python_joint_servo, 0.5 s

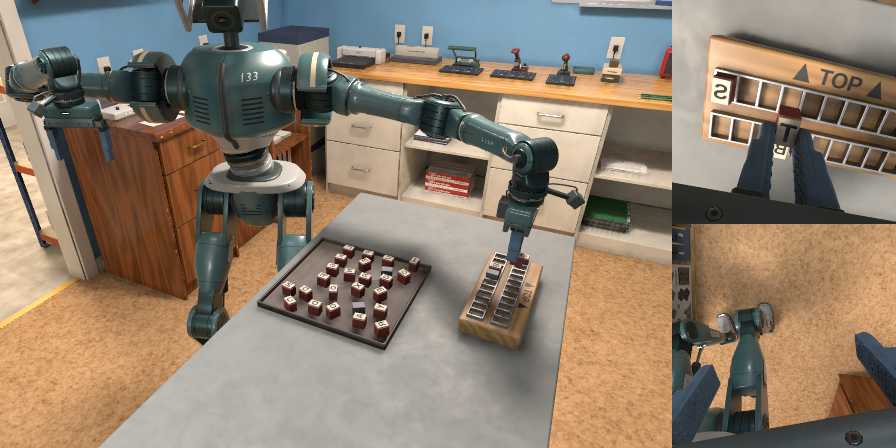R joints 110 85 -84 138 -69 106 -124, 271 -310 1076, 0 0 -100, 0 -100 0, 110. L joints 72 70 -63 48 -102 95 42, 431 654 957, -2 0 -100, 92 -40 -2, 16. Torso joints 402. Base. Camera 1263 375 1488, -86 -8 -50, -9 100 -1
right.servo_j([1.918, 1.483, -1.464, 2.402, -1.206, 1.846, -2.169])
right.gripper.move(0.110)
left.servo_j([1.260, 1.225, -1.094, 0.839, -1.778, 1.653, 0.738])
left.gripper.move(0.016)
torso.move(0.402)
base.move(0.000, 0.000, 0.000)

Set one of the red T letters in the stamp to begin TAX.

right.servo_j([1.913, 1.480, -1.469, 2.393, -1.213, 1.844, -2.177])
left.servo_j([1.265, 1.214, -1.096, 0.829, -1.785, 1.655, 0.737])
left.gripper.move(0.009)
base.move(0.023, -0.009, 0.000)
